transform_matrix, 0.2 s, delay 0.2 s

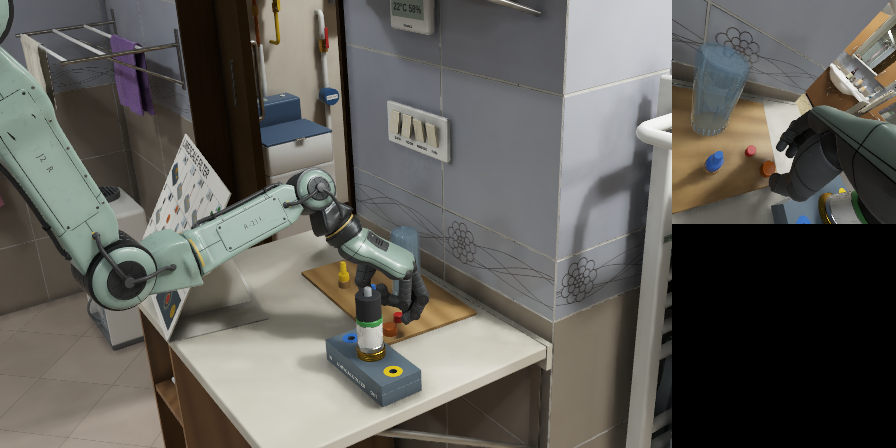R 652 -13 58, 0 1 -100, 77 -64 -1, 37, tips 19 28 148, 31 84 150, 8 84 150, -13 48 80. Base. Camera 6 -1056 753, 43 81 -39, 87 -49 -7
matrix: 0.642 0.766 -0.002 0.652 0.766 -0.642 0.006 -0.013 0.003 -0.006 -1.000 0.058; gripper: 0.037; thumb: 0.019 0.028 0.148; index: 0.031 0.084 0.150; middle: 0.008 0.084 0.150; ring: -0.013 0.048 0.080
base: 0.000 0.000 0.000

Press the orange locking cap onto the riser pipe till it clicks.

matrix: 0.640 0.768 -0.003 0.654 0.768 -0.640 0.006 -0.008 0.002 -0.006 -1.000 0.044; thumb: 0.020 0.028 0.148; index: 0.031 0.085 0.150; middle: 0.008 0.085 0.150
